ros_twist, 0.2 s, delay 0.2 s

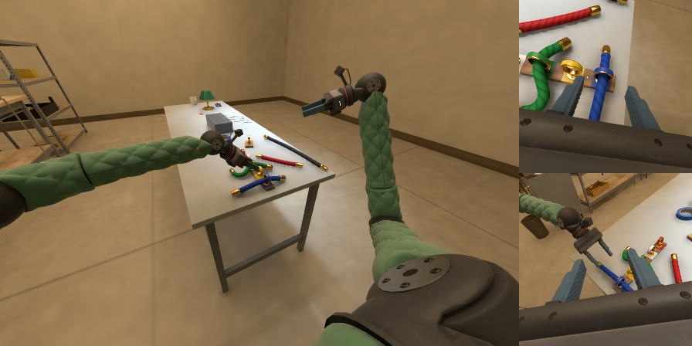R 618 -529 377, 60 70 -39, 76 -65 0, 60. L 716 -354 151, -2 -76 -65, -100 5 -2, 60. Camera 138 -51 544, 72 -42 -56, -50 -86 0

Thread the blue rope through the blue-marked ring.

right_twist: {linear: {x: 0.002, y: 0.000, z: -0.001}, angular: {x: 0.00, y: 0.00, z: 0.00}}
right_gripper: {position: 0.060}
left_twist: {linear: {x: 0.002, y: 0.002, z: 0.020}, angular: {x: 0.00, y: 0.00, z: 0.00}}
left_gripper: {position: 0.060}
